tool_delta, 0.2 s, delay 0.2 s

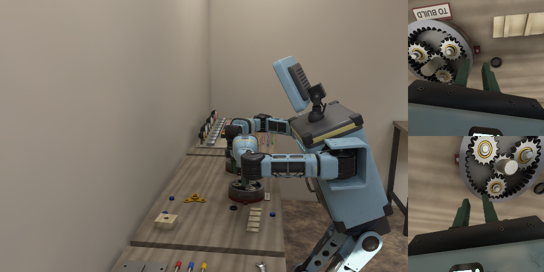R 151 713 1971, 3 100 0, 19 0 -98, 26. L 193 718 1817, 2 100 1, -48 2 -88, 26. Base. Camera 831, 0 26 97, 100 1 0

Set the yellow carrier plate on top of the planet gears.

R406524510501499485500 L578531530 B500500500
